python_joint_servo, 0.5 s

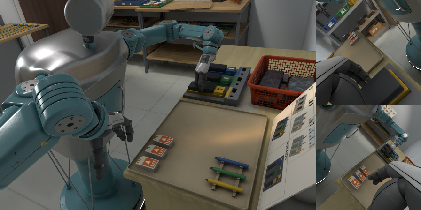R joints 98 69 -44 104 127 -103 -48, 449 -312 951, 0 -1 -100, -11 99 0, 96, tips 15 -12 123, 21 106 124, 4 106 125. L joints 85 79 -62 109 120 -78 -65, 463 316 797, 0 0 -100, 4 100 0, 47, tips 15 -15 124, 20 -77 125, 4 -78 125. Torso joints 100. Base. Camera 734 -608 1317, -40 74 -54, 90 42 -9
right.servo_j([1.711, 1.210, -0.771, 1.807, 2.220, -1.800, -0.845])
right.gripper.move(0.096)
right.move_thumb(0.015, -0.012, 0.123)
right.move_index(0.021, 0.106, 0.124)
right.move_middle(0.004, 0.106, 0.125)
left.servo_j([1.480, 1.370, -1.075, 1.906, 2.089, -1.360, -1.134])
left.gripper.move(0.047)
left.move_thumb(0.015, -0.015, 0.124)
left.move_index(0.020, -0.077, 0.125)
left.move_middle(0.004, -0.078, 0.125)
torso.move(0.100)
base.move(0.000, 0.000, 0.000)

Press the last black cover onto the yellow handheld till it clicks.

left.servo_j([1.486, 1.370, -1.069, 1.905, 2.094, -1.373, -1.128])
left.gripper.move(0.064)
left.move_thumb(0.015, -0.007, 0.124)
left.move_index(0.020, -0.087, 0.125)
left.move_middle(0.003, -0.087, 0.125)
